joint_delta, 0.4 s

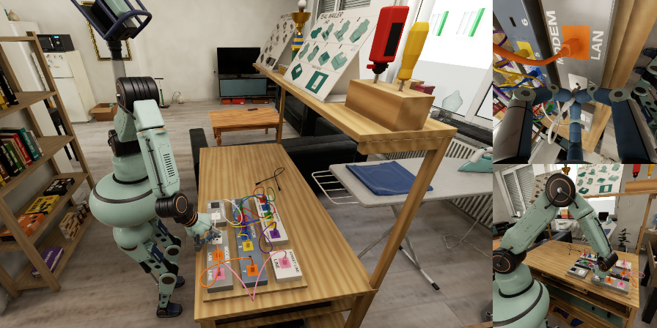R joints 60 40 112 59 42 99, 332 -339 902, 45 26 -86, -80 54 -26, 8, tips 0 -14 132, 8 4 132, -11 7 133. Torso joints 316. Base. Camera 358 -978 1580, 13 86 -50, 99 -15 0

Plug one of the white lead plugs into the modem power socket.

R496482500475508526492t500507495i497498498m507491494 B500500500
